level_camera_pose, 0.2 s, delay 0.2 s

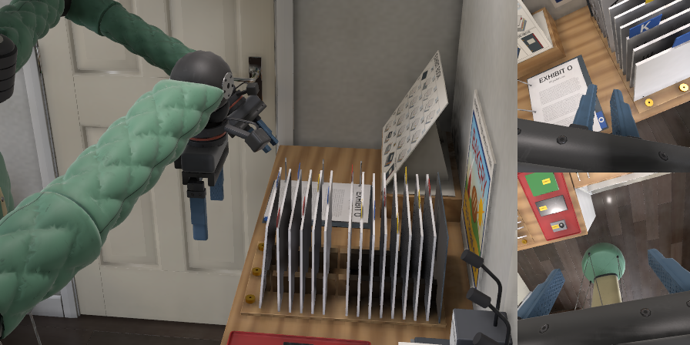R -89 594 1034, 0 100 0, -15 0 -99, 110. L 7 826 1768, 65 73 -22, -61 32 -72, 19. Base. Camera 1081, -1 46 89, 100 2 0
R478648509500600500485500401110 L502707692565573478439532428019 B500500500

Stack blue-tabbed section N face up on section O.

R477648509500600500485500401110 L503696682545576452417515446014
